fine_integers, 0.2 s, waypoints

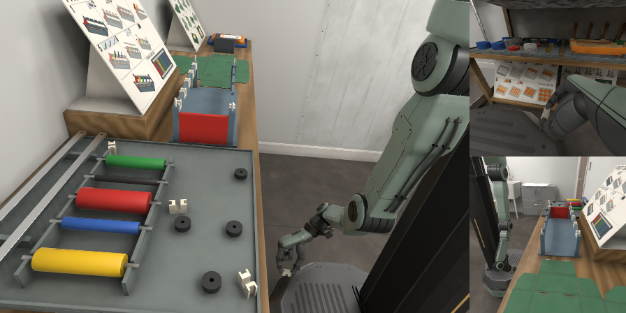R 211 -156 319, 8 55 -83, 99 -14 0, 12, tips 20 35 148, 20 79 150, 8 54 76, -14 52 67. Base. Camera 485 516 1268, -4 -83 -55, -100 0 8
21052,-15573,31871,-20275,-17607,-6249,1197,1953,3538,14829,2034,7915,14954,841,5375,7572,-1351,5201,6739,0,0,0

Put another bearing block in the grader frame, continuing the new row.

21051,-15574,33981,-20278,-17606,-6242,0,2059,4740,14527,2226,6854,14684,839,5327,7629,-1350,5210,6742,-5,0,-1
